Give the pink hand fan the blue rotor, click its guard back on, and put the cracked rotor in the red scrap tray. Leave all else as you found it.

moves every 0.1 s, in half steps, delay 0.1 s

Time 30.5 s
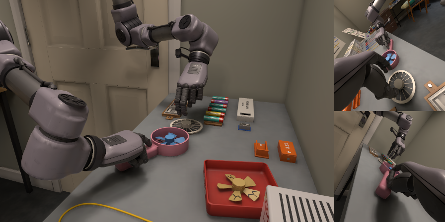C523 R478586366528589535563455564000t532580591i526610621m505541564r489538558l473536554e400515379 L512570418500600500540500592054t515488624i524419625m505419625r489460566l473462560e461519489

Ri500497501 L500502500t500498500i500502500m500502500
L501510502t500495500i500505500m500505500
L501524502t500495500
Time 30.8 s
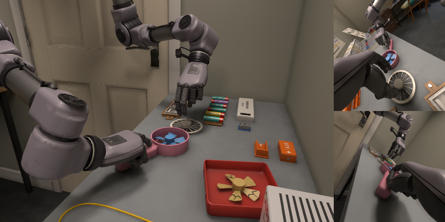C523 R478586366528589535563455564000t533580591i526610621m505541564r489538558l473536554e400515379 L512570418500600500540500592052t515487624i523420625m505420625r489460566l473462560e461519488

Rt499489511i500497501 L501540502t500495500i500505500m500505500
L503550501t500496500i500505500m500505500
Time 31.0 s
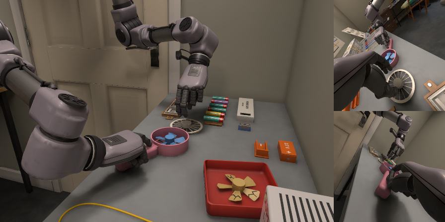C523 R478586366528589535562455564000t533580591i526610621m505541564r489538558l473536554e400515379 L512573418500600500540500592045t515483624i523423625m505424625r489460566l473462560e461519487

L501544502t500496500i500505500m500505500
L501532502t500496500i500505500m500505500
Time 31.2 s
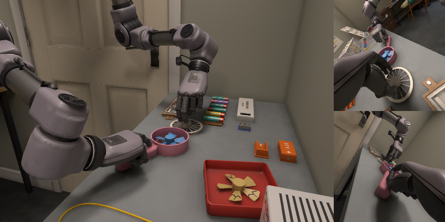C523 R478586366528589535562455564000t532580591i526610621m505541564r489538558l473536554e400515379 L512579418499600500540500592040t515481624i523426625m505427625r489460566l473462560e461519486

Ri500497502 L501516502t500496500i500505500m500505500
L500504500t500496500i500505500m500505500
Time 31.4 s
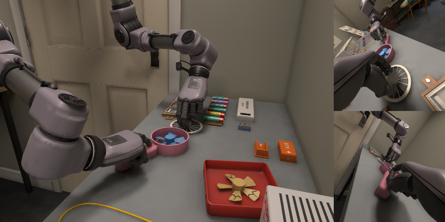C523 R478586366528589535562455564000t532580591i526610621m505541564r489538558l473536554e400515379 L512582419499600500540500592035t515479624i523429625m505430625r489460566l473462560e461519485

Lt500496500i499505500m500505500
Ri500497501 Lt500496500i499505500m500505500
